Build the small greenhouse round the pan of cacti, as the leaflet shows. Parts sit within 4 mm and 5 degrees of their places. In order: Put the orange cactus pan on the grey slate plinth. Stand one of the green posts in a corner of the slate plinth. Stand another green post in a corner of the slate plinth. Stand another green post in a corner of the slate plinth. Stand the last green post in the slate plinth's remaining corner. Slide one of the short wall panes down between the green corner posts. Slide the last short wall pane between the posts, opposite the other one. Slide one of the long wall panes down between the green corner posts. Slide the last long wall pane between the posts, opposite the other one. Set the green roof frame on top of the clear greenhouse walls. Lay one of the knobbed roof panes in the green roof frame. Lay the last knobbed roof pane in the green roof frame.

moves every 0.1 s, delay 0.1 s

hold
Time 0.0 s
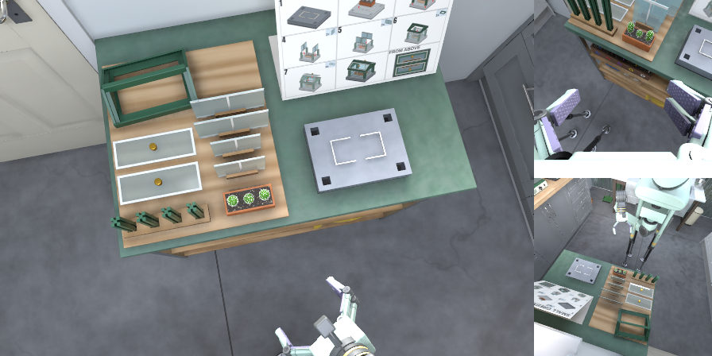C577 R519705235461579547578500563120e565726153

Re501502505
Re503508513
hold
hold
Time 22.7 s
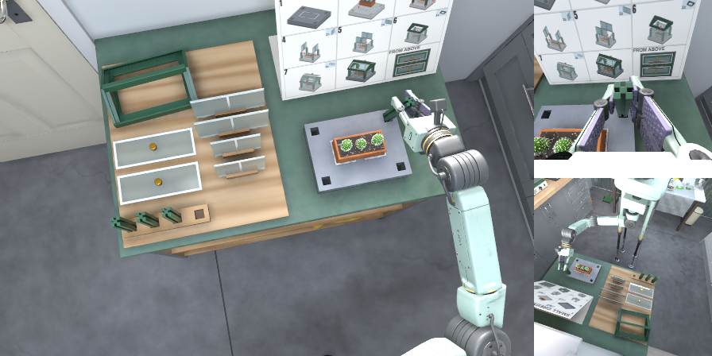C577 R580727347479557580598509519019e608727216

R502501498
R503501498
R502501499498500499500
R499500501496501497500
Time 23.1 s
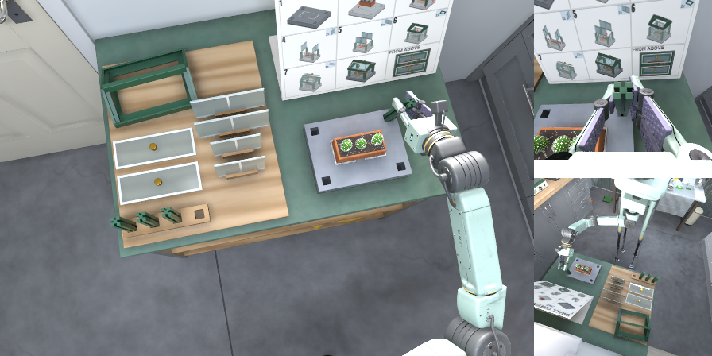C577 R581728347479557580598509519019e608728215

R497501502496501495500
R496502503496500494500
R497503503497500495500
R497502503497500495500
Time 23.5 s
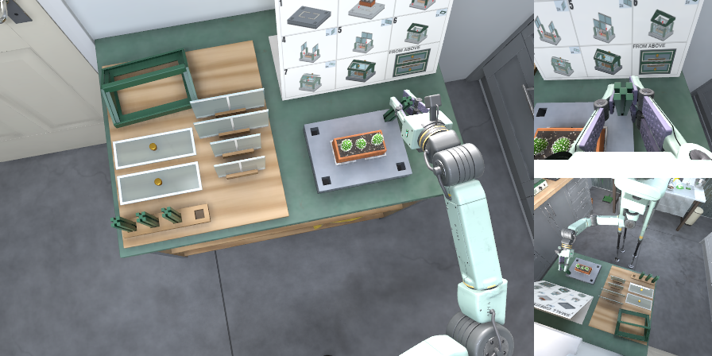C577 R580728348484563576598504518019e607724218

R497503502498500496500
R497504502499500497500
R498505501
R499504501
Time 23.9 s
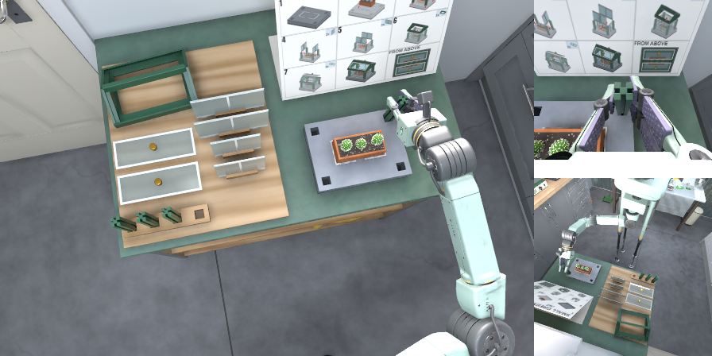C577 R578730348487565574598500518019e606721220

R499505501
R499505501
R499505500
R500505500
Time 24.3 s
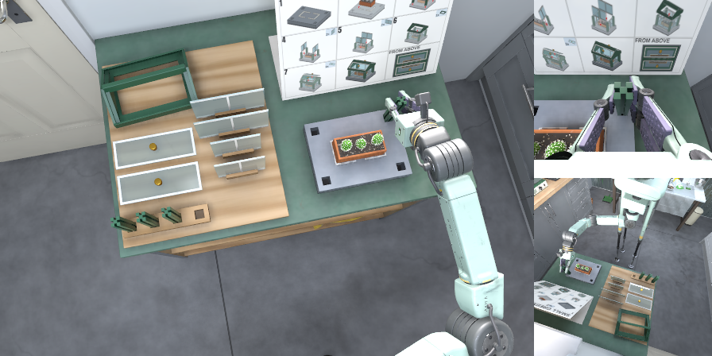C577 R578732349487565574598499518019e606722220

R500506500
R500506500
R500504500
hold
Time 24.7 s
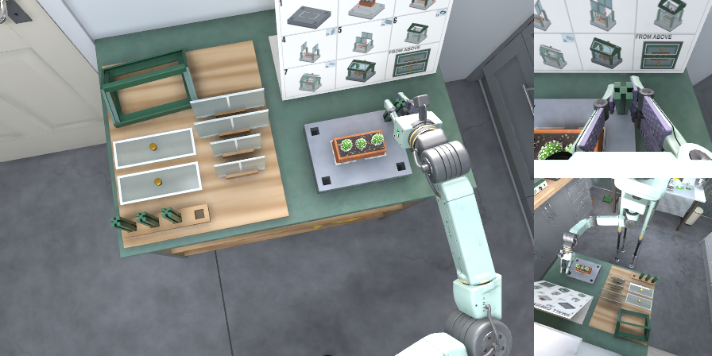C577 R578734349487565575598500518019e606724220

hold
R499501501499500500516
hold
R500501500
hold
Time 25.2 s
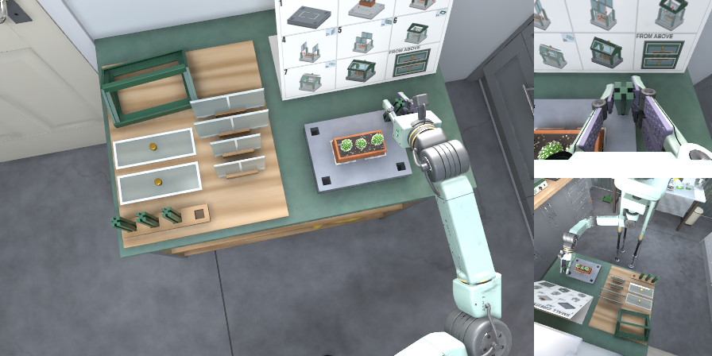C577 R578735349487566574598500518026e606723220

hold
hold
hold
hold
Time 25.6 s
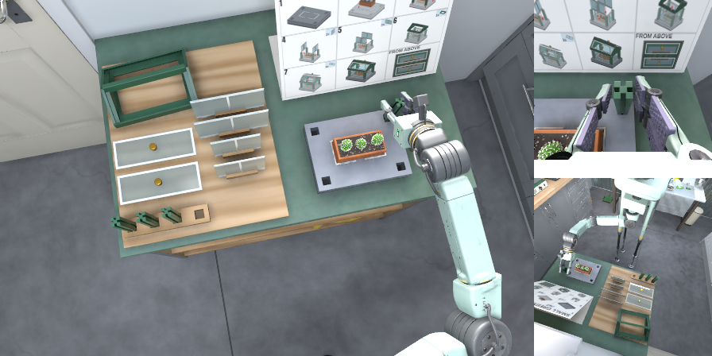C577 R578735349487566574598500518035e606723220

hold
hold
R500494500
R500487500
R500474500
